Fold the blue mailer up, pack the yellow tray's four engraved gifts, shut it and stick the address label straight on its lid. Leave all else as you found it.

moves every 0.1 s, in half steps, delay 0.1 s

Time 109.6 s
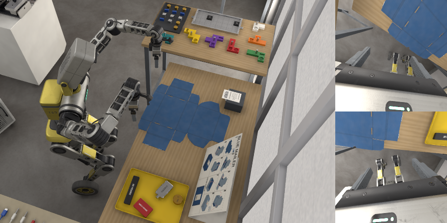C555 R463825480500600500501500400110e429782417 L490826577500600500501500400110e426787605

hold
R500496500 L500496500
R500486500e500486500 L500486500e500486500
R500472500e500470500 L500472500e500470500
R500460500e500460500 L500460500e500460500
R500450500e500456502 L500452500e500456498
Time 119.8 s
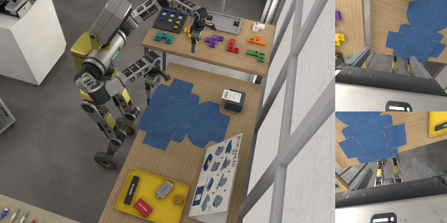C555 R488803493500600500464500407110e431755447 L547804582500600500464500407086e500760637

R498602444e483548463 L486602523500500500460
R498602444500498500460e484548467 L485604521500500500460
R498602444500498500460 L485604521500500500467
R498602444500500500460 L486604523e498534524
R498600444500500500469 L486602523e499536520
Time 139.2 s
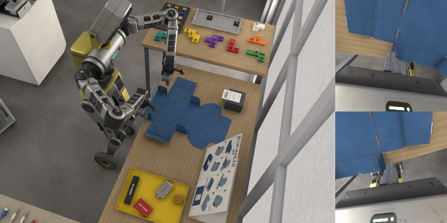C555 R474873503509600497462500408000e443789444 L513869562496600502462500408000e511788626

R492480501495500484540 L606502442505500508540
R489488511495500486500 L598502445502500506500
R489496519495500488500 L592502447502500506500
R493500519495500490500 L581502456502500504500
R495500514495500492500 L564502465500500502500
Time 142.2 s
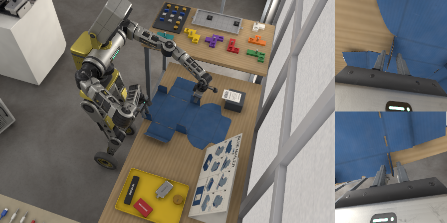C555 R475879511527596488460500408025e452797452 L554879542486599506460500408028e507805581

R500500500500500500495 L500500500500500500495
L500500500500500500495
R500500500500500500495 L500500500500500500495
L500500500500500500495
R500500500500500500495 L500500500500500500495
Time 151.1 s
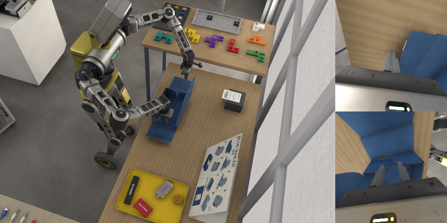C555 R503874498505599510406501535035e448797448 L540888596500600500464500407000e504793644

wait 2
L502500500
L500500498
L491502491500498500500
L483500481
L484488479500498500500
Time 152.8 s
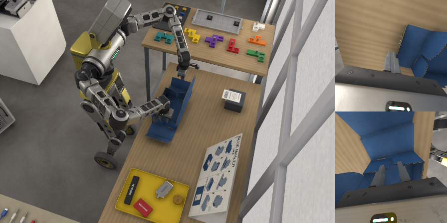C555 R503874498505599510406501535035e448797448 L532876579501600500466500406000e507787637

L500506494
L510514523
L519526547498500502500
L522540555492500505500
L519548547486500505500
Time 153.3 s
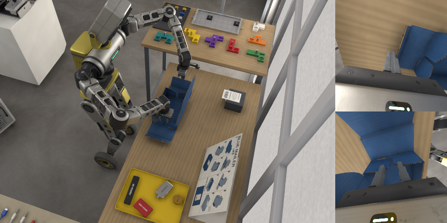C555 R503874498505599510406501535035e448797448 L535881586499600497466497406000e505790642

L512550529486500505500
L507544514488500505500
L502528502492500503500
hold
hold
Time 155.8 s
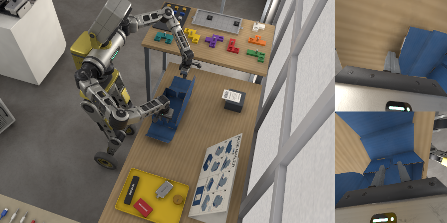C555 R503874498505599510406501535035e448797448 L538890593497600491466491407000e503795646

L497486484482500507500
L495482480481500509500
L492484476478500508500
L490494467480500507500
L487508459482500507500
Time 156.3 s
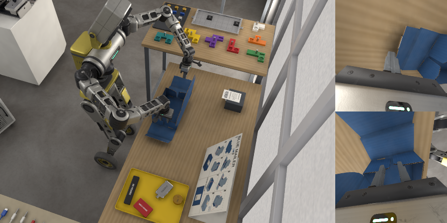C555 R503874498505599510406502535035e448797448 L536886588491596474467472410000e501796649

L487518457484500507500e505512490
R498518498500500504500 L485520457486500505500e509514483
L485498465488500505500e504504494
L490470475490500503500
L493460480
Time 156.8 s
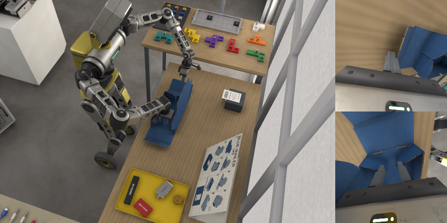C555 R503875497504599510407500536036e448797448 L533885579486592462468460414000e501798648

L495456484500500500515
L495460484
L494464478500500500533
L489468465
L485474453500500500526
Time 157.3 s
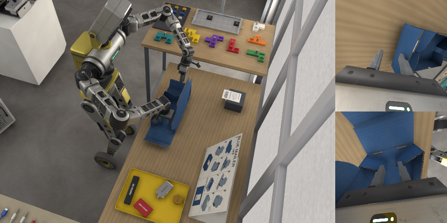C555 R503875498504599510407500536036e448797448 L530874573486591462468460414045e502793648

L490486467
L497496486
hold
hold
hold
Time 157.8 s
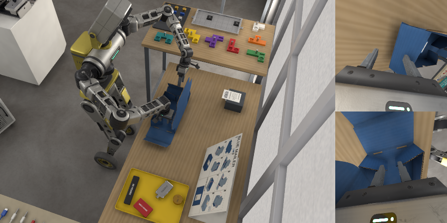C555 R503875498504599510407500536036e448797449 L529872569486592462468460414070e503793646

R493510490 L507516510
R491510481 L511532519500500500475
R488510477 L509540517
R486512475498498502500 L505540508500500500460
R486514473 L500540500500500500468
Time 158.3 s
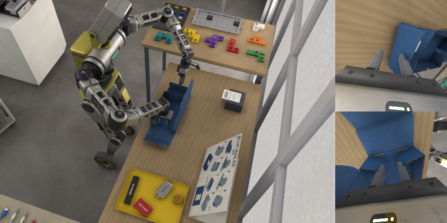C555 R502874494505599511406501535035e445797446 L531879572486591462468459414018e503796646

R486516473 L498540496500500500482
L497536492
R493518490 L499528492e507508485
L500516496e507500487
Le502498498
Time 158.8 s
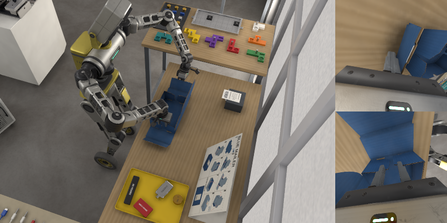C555 R501874491505599511406501535035e443796444 L530887571486591462468459414000e504799643

hold
hold
hold
hold
L499484490
R496520496 L499466480
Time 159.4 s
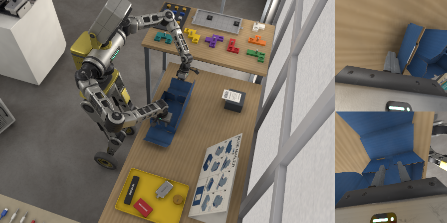C555 R501874491505599510406501535035e443796444 L530887571486591462468459414000e504799643

L498458478
L497460482500500500515
L495464484
L495468480500500502533
L492476474
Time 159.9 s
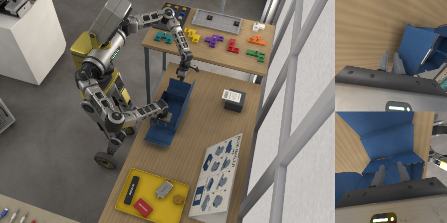C555 R501874491505599510406501535035e443796444 L529876566487591462468460414029e505794643

L490484467500502500526
L492492476
L497498490
hold
hold
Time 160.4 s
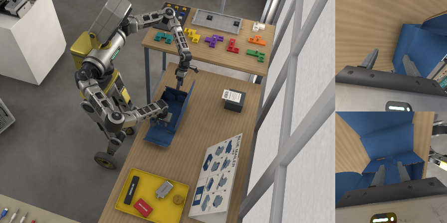C555 R501874491505599510406501535035e443796444 L527873561486592462468460414069e506793641

hold
L492502471498498502500
L480500443494498502511
L477496433490496497500e512496473
L477496437485494491491e509494479
L482504447487490483500
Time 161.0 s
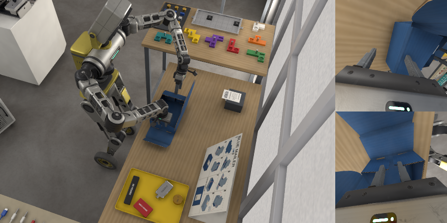C555 R501874491505599511406501535035e443796444 L523872551488589457469455416077e508793636

R496520496 L487516459492486474487
L492522473504488470500
L497528486518490465500
L504536496527490460500
L508542499531490458500
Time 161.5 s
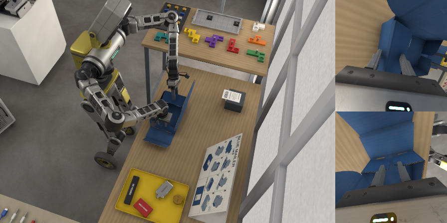C555 R501874491505599511406501535035e443796445 L520876542517590459466467412050e511793626

L512542499529492458495
L512538503527496464500
L513530507520498474492
L513520511513498487500
L513510517506498498486
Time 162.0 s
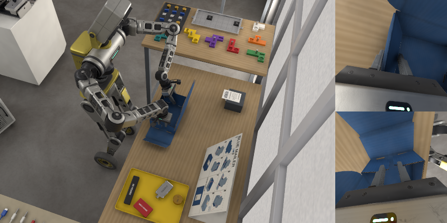C555 R501874491505599511406501535035e443796445 L522885543547586480465498406038e513799612

L513500519498500502500
L511496515496500502490
L509496511500498500490
L504498506502498500491
L504498504504500500491
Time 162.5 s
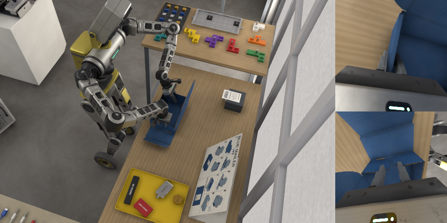C555 R501874491505599511406501535034e443796444 L523885546546586480465497406015e513799615

L504498500502500500493
L502498500502500500493
L502498498500500500494
L502500498498500500495
L502500498498500502495
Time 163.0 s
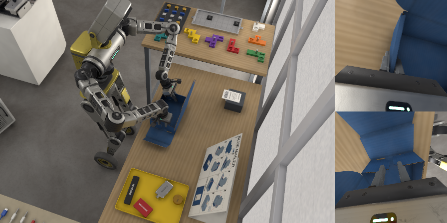C555 R501874491505599510406501535034e443796444 L524885546547586482465500406009e513798614

L502498496498500502495
hold
hold
L500500496
hold
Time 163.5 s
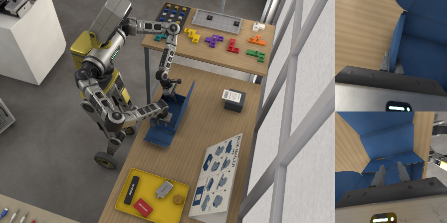C555 R501874491505599510406501535034e443796444 L524885546547587483465501406009e513798614

hold
L500514498496498502508
L502526498498498500500
L502528500
L500534500502500502508
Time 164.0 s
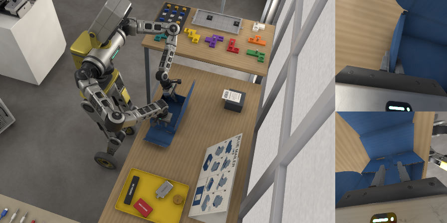C555 R501874491505599510406501535034e444796445 L524886546548586482465500406010e513800614

L500534502
hold
hold
hold
L502526504506500496500
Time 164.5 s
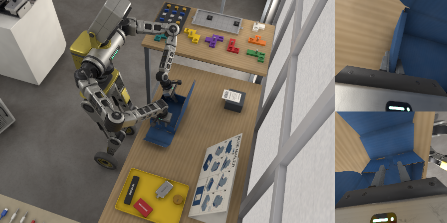C555 R501874491505599510406501535035e443796445 L524888546546587483465500406010e513800613

L505524508512500493510
L507524512517500491507
L507524514521498488514
L507522510515498491500
hold
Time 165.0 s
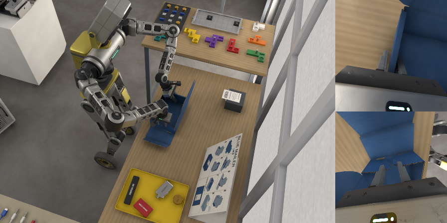C555 R501874491505599510406501535035e443796445 L524888548549587492465511407026e513799609

L504522504
hold
hold
L502512498492498499500
L500502494484498501500
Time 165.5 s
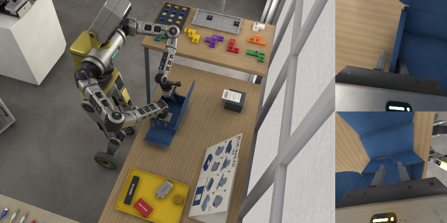C555 R501874491505599510406501535034e443796445 L524888548549587492465512407026e513799610

L499500492484500501500
R496512496 L500502494486500501474
R489480487498496502500
R482448471498486502500 L500504500
R472450448496452498500
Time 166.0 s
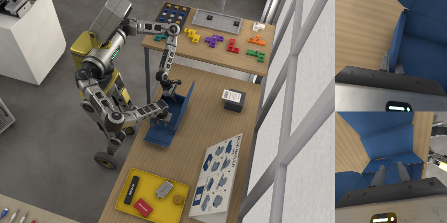C555 R499871489504599510405500532036e441793442 L524887546547587482465500406009e513800614

R461474429494420498464
R460500415494404498500
R465516410494400498500
R469528410494400498500
R476534412494402496500
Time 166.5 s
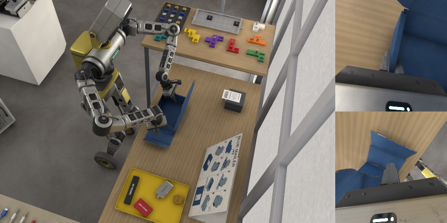C555 R490868468500600506410502456000e426792435 L524887546547587482465500406009e513800614

R478546417494402496500e473504490
R483558427494406496500e482512495 Le502498496
R491574453494436498500e496526500
R494584476496472500500e513534507
R497556492498492500500
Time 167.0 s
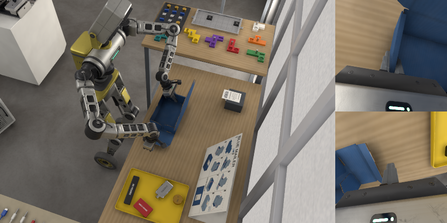C555 R485883450500600500464500407000e423798434 L524887546547587482465500406009e513799613

R500518498500498498500
hold
R500500500
hold
hold
R508510524512500495500
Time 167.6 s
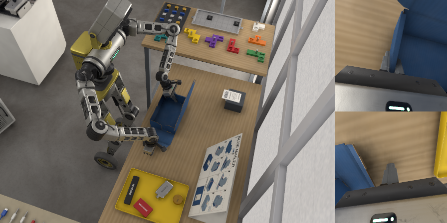C555 R485888449500600500465500406000e423799434 L524887546547587482465500406009e513799613

R517518545525502490500
R520514553533502488500
R520502551537500487500
R517494547533500488500
R517488543527500488500
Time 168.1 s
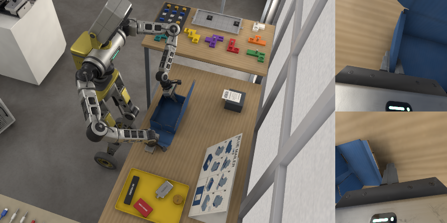C555 R489890461510596526466528410000e421804434 L524887546547587482465500406009e513799613

R515474535520500493500
R510460527512500497500
R507454520506500498500
R507456518502500500515
R507458518
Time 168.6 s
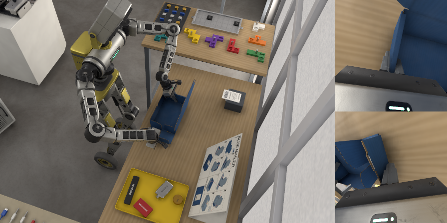C555 R492881469515591538467540415000e420802433 L524887546547587482465500406009e513799614

R508462522502498500539
R512470531e512482501
R515480541500500500526
R512488529
R503498510
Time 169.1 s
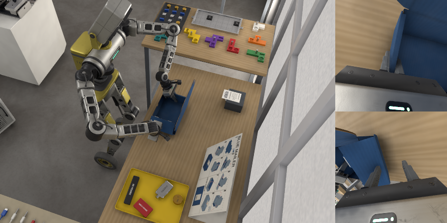C555 R495873476514591538468541414070e423798434 L524887546547587483465500406009e513799613

L500504500500500500500
hold
hold
R510502525502500500500
R520502551504500498511
